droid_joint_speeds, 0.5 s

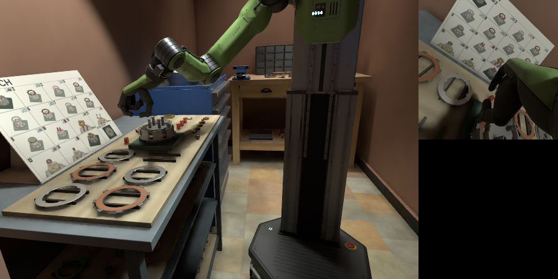R joints 9 43 100 -101 74, 451 -508 944, -1 -12 -99, 20 -97 11, 10, tips 18 29 107, 18 65 108, 7 44 74, -10 40 66. Torso joints 762. Base. Camera 1081 26 1121, -86 -40 -31, -40 91 -5

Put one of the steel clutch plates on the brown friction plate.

[0.30, -0.08, -0.74, 0.61, -0.29, 0.88, -0.001, -0.002, 0.001, -0.001, 0.002, 0.000, 0.000, 0.000, 0.000, 0.000, 0.000, 0.000, 0.000, 0.000, 0.000, 0.000]
